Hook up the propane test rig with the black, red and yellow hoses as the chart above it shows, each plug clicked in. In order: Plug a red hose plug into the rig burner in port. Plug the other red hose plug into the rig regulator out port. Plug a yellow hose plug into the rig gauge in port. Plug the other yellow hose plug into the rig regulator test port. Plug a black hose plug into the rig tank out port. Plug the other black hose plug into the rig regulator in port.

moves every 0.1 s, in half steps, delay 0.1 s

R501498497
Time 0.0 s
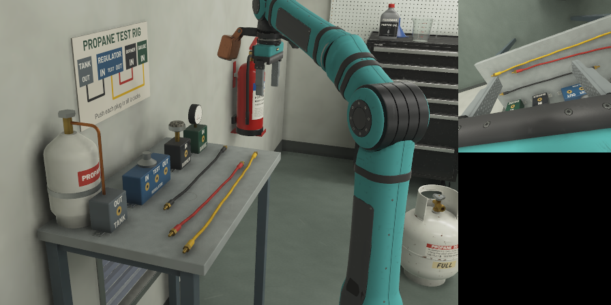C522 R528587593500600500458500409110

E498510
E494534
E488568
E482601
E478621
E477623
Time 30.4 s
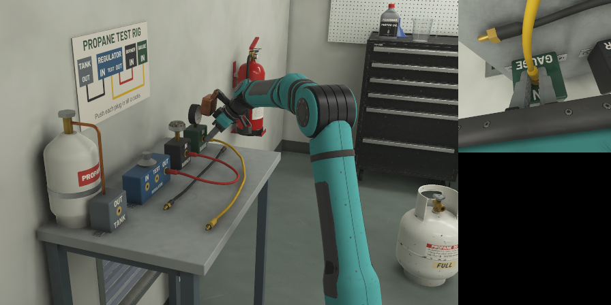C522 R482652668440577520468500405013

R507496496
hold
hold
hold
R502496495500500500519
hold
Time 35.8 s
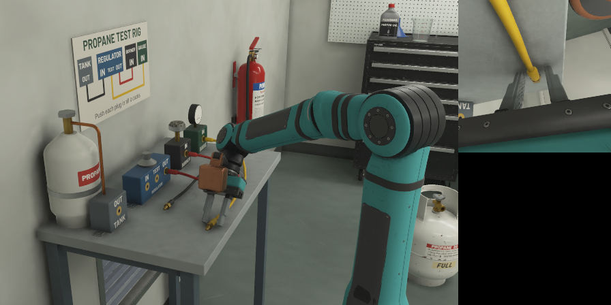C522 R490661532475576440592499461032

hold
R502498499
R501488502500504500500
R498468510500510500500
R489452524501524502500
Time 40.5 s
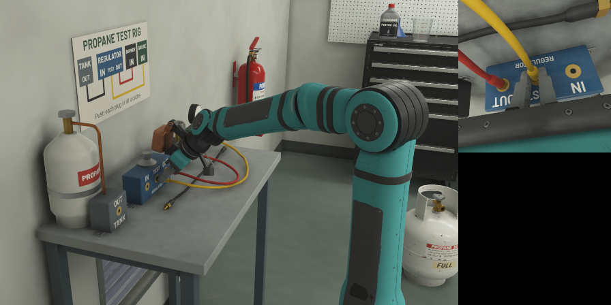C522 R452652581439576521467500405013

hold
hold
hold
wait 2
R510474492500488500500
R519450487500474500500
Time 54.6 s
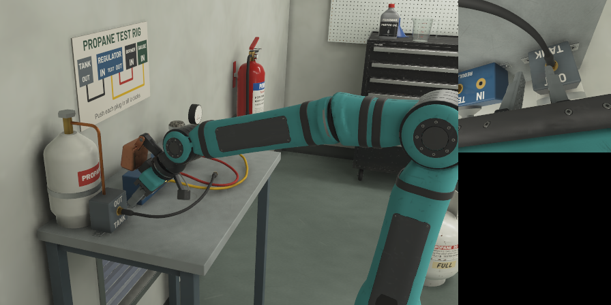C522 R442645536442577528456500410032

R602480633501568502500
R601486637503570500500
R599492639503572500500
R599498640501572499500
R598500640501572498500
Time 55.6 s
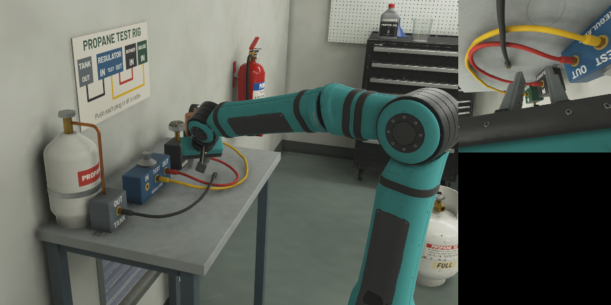C522 R479642588486577563402499479032

R541502556502530498500
R522500530
hold
R504498502
hold
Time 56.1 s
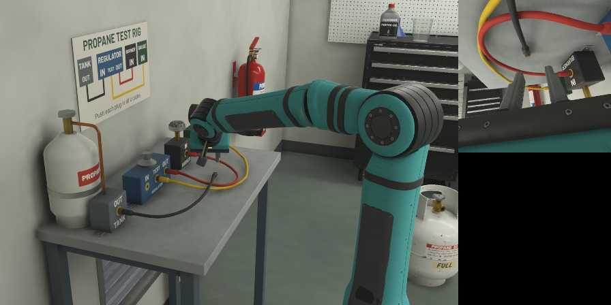C522 R487643600499576565400500500032

hold
R508520518482506500500
R516546538466512500500
R518570548458516500500
R517580544464514501500
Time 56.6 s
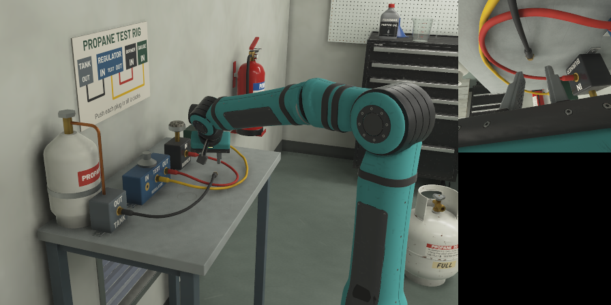C522 R488647603502582557400500503032

R511572528476510501500
R509558513486506501500
R504536504
R502518500
hold
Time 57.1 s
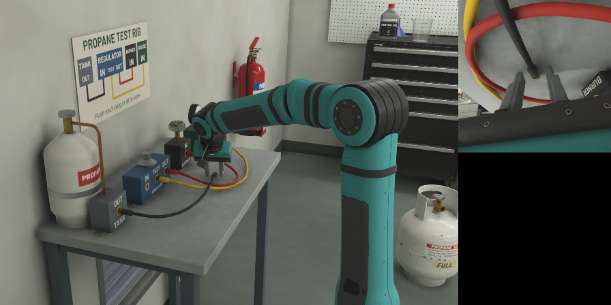C522 R490660608504589545400500509032

hold
hold
hold
R502496498500500500468
hold
hold
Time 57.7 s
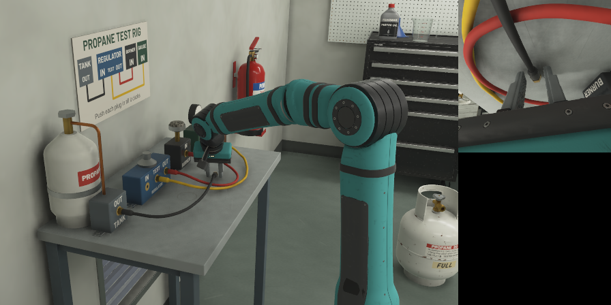C522 R490660608505589544400500509018

hold
R499486494500498500500
R497464490502494500500
R488440473504482502500
R474426448508466501500
R459428422512448501500
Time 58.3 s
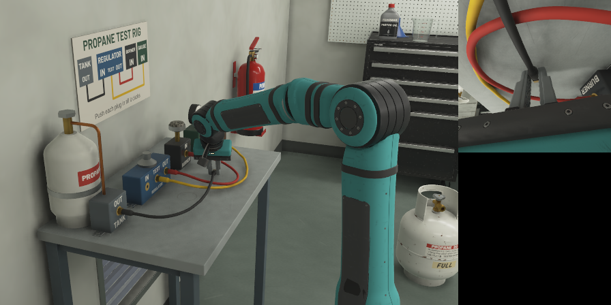C522 R490656607503589545400501506013

R447440401514432504500
R440456389516422505500
R436470383515418506500
R436482382514416508500
R433492384514416509500
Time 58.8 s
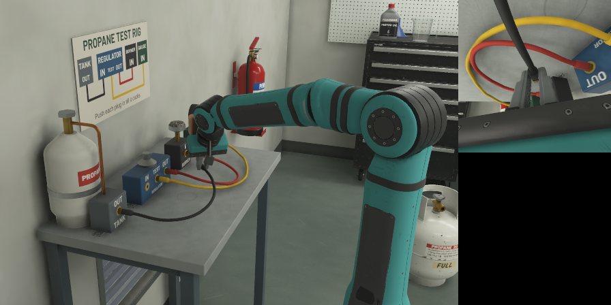C522 R480646589482585550407501464013

R430498392511416513500
R425504400510416514500
R423514414508420512500
R423522433505428511500
R429528456504440509500
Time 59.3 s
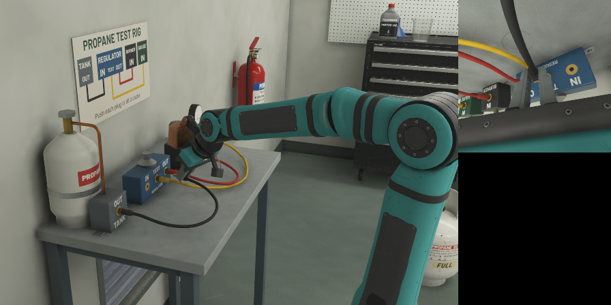C522 R467646571454580540435501424013

R439530477501454506500
R457524491500468504500
R475516498
hold
hold
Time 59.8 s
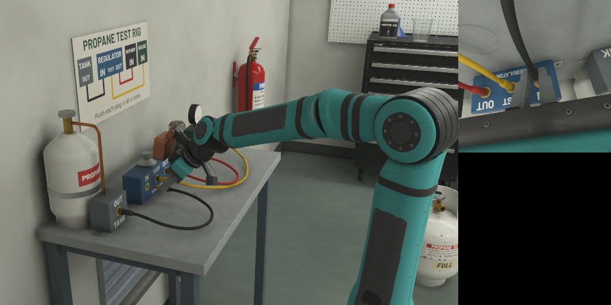C522 R455651564439577522466500406013

hold
hold
R492498501
R482496504
R479496505
R479498505
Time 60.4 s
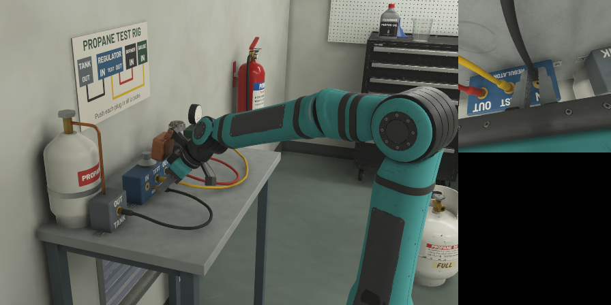C522 R453652564439576521467500406013

R480498505
R479496505
R475496508
R474498509
R472498510
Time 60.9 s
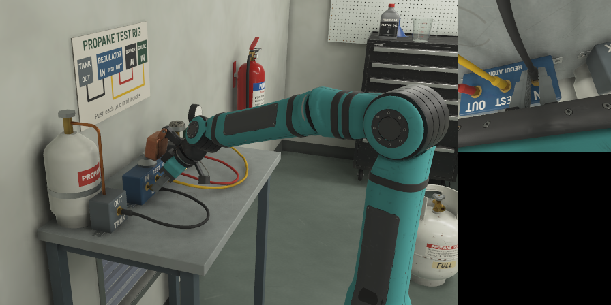C522 R449652565439577521467500406013

R475498507
hold
R486498503
R496496501
R504496499
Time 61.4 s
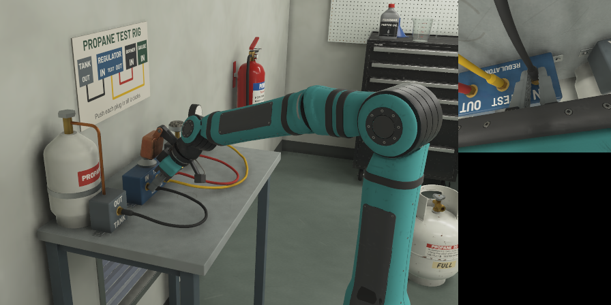C522 R447652566440577521467500406013

R506496498
R505496496
hold
R503496497
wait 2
R503496497500500500519
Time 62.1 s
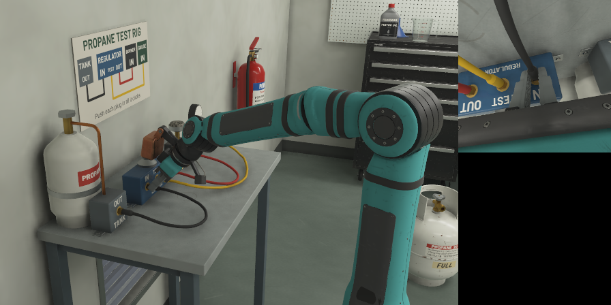C522 R447652566439576521467500406013

hold
hold
hold
R510482499
R526452502501500502500
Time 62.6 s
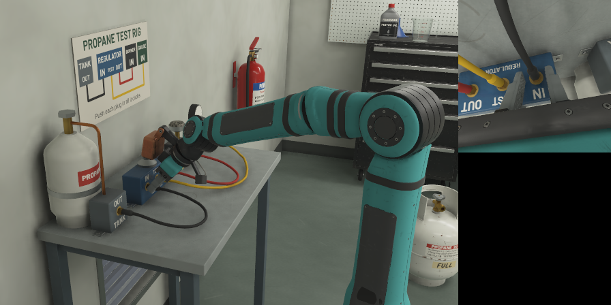C522 R447652566439576521467500406032

R551418508501500504500
R581392519502500506500
R604380532502500506500
R621378543503500508500
R627384549503498508500
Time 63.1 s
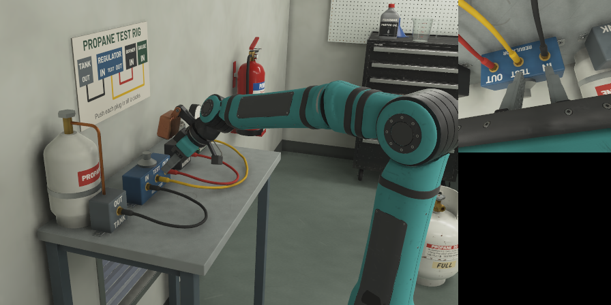C522 R458638569437575522467500406032

R631392554503498509500
R624404553503500508500
R610420550504500507500
R582440538
R550464523503500503500
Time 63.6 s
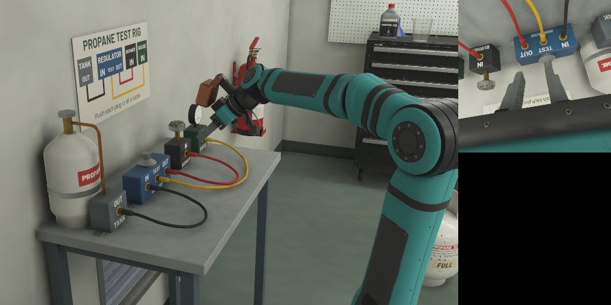C522 R483616579433570523468500405032

hold
hold
hold
hold
hold
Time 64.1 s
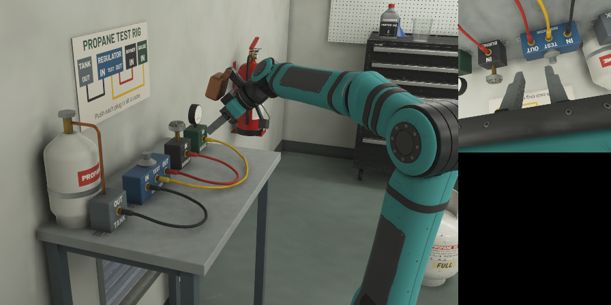C522 R487613582432570523468500405032

hold
hold
hold
hold
hold
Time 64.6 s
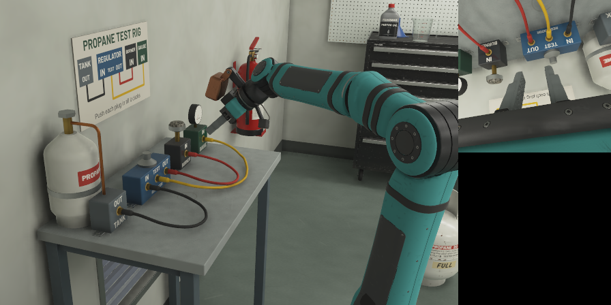C522 R488613582432570523468500405032

done
